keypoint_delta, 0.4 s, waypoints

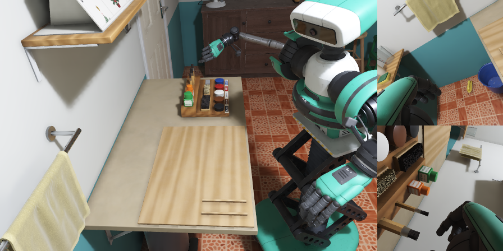R 18 662 1541, -87 46 19, -22 -1 -98, 14, tips 15 26 124, 15 67 126, 7 44 73, -10 40 66, -22 39 59. L 273 594 467, 0 100 1, 97 0 24, 85, tips 15 3 125, 21 -97 125, 4 -97 125, -12 -97 122, -28 -98 106. Base. Camera 857, -5 58 81, 100 8 0

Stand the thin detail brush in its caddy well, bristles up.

R517455536498500496500500505t501500500i500500500m500500501r500500500l500500500 L500500500495500498504500501i500500500m500500500r500501500 B500500500
